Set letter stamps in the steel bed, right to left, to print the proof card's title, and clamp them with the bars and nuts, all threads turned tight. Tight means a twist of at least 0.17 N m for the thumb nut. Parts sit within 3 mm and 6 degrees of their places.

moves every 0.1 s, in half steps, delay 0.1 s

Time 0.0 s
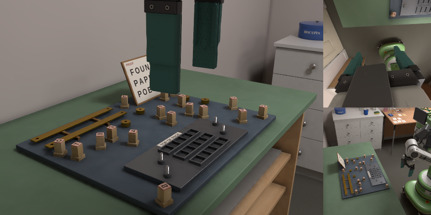C521 R507528341501600500546500589094e547505278

hold
B502497500
B509490500
B517480500
B524471500
B530465500
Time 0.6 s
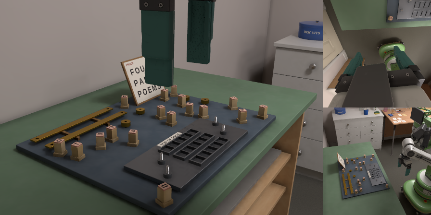C521 R505528349501600500546500589094e546505284

B535460500
B537457500
B537457500
B534460500
B530465500
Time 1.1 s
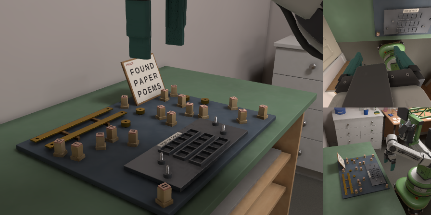C521 R499528377501600500546500589094e539505312

B525471500
B517480500
B509490500
hold
hold
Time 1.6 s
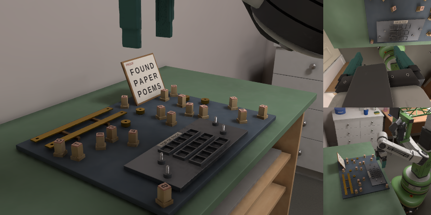C521 R495528392501600500546500589094e535505329

hold
hold
R500498500
R500490500e500490500
R500476500e500476500
R500460500e500462500
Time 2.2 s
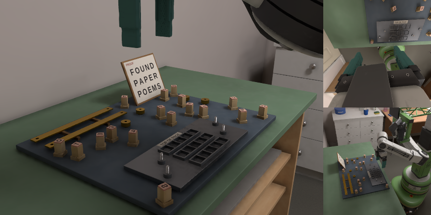C521 R495528392501600500546500589094e535504329

R500448500e498452501
R500444500e498448501
R500448500e498450501
R500458500e500458500
R502462499e502462499
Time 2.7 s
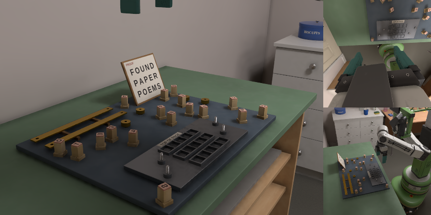C521 R495515392501600500546500589094e534492329

R502460499e502460499
R500456500e500458500
R501460502e500460500
R501472502e502468499
R500488500
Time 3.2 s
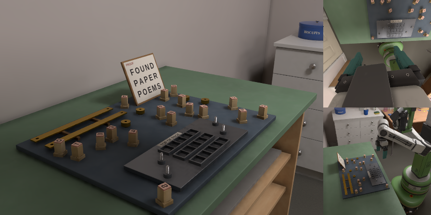C521 R495504392501600500546500589094e534481329

hold
hold
hold
hold
R505510511500502500460e500494500
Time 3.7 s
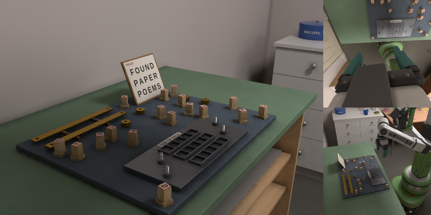C521 R495502392501600500546500589094e535479329

R511522526500506500460e496498502
R525534552500512500460e479510516
R536542578500520500500e459520531
R541546595500524500460e442522547
R544546601500524500460e434524555
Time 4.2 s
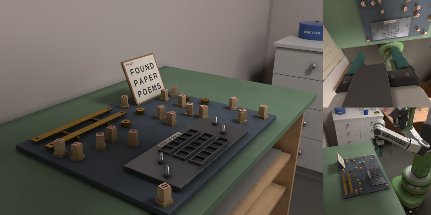C521 R501511405500600499555500583075e530481332

R544546601500524500460e433512562
R545546600502524499466e434504570
R545548600502524499500e434500574
R544552601502524499500e433506583
R543554599502524499500e436500595
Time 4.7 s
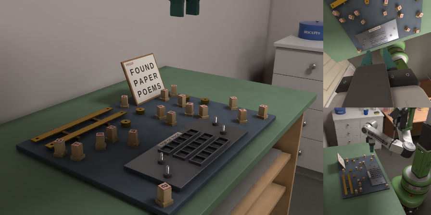C521 R512524432500600499572500569030e512484349

R541556595502522499500e443508596
R540562592500522500500
R538568588500522500500
R535578581502520499500
R530588570502516499500
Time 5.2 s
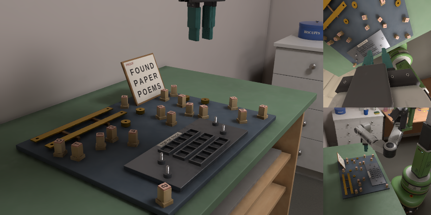C521 R523541456500600499585500553028e498489376

R522602551500512500500e500554555
R515610535501508502500e508554534
R508610518503504501500e516556513
R504604509502502499500e520554502
R501578502e516538497
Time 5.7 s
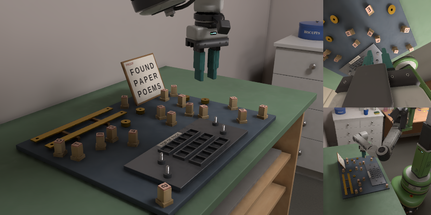C521 R528569467501600499589500545028e498504390

R500550500
R500524500
hold
hold
hold
hold
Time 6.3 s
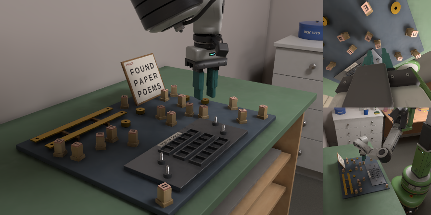C521 R528579467501600499589500545028e501510389

hold
R500498500
hold
R500498500
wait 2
R502508504
R501518508500498500500
R502532510500496500500
R501542508500496500500
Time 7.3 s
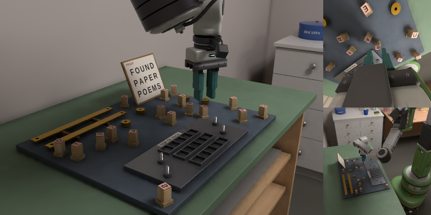C521 R528580468501600499589500546028e501511390

R501540506
R499528503
R500514500
hold
hold
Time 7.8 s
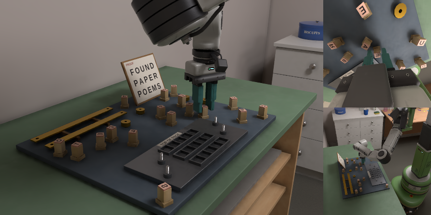C521 R528589469501600499588500547028e503515391

hold
R500498500500500500472
hold
hold
hold
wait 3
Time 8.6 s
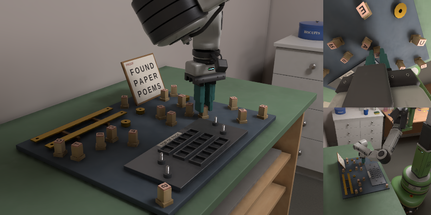C521 R528589469501600499588500547017e503515391

hold
R499490498500496500500
R498474496500492500500
R496466485500472500500
R490466467500442500500e514504457
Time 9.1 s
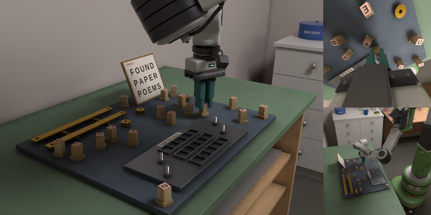C521 R528585468501600499586500552016e503515391

R487474454500414500500e528516438
R483482446500398500500e541528428
R484488442500392500500
R483492440500392500500
R483494440499390498500
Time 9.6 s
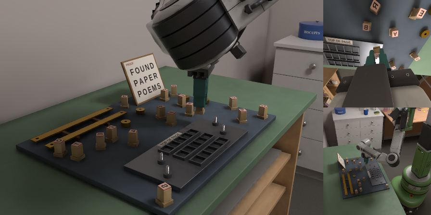C521 R524580455500600500518500598016e512520374

R481496441499390498500e569538442
R482498443500394500500e569536448
R483500446500400500500e561524454
R488506457500418500500e539506464
R493514473498448501500e523500477
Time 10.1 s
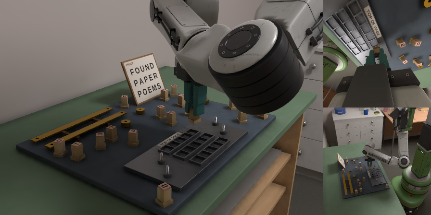C521 R519579440501600501430500571016e530530359

R496516486500474500500e515504489
Re507504497
R499500498500498500500
R500498500
hold
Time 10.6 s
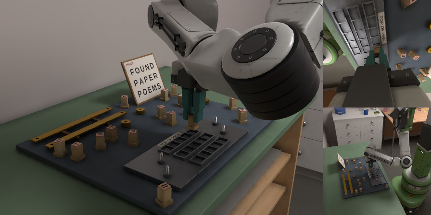C521 R518582437500600501418500557016e534530355

R501502502
R501504502
R500508500
R500508500
R500510500
R500512500
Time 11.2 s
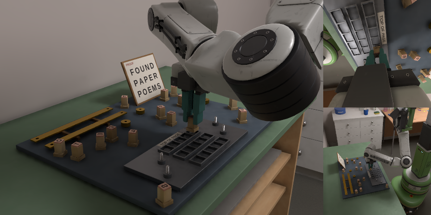C521 R518583438500600501418500558016e534531356

R500512500
R500510500
R500506500
R500502500
R500502500
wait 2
R500502500500500500512
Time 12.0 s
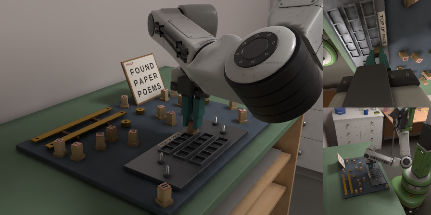C521 R518586438500600501418500558016e535531356

hold
hold
hold
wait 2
R500490500
R500472500
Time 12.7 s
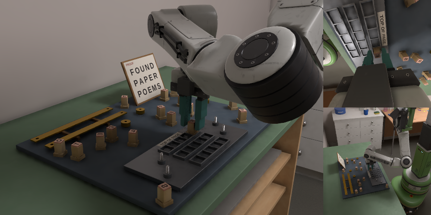C521 R518586438500600501418500557028e535532356

R511452506500510500500
R529436518500528500500e448460511
R553440536500554500500e420444528
R579466553500580500500e420458556
R599492564500596500500e430482585
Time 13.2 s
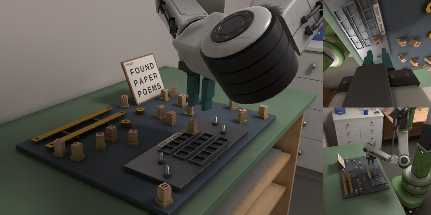C521 R524574441500600501432500573028e525524358

R605506566500602500500e436494604
R603514567500602500500e443500620
R603518567500600500500e454504635
R601522563499598498500e470506642
R596526561499596498500e483506642
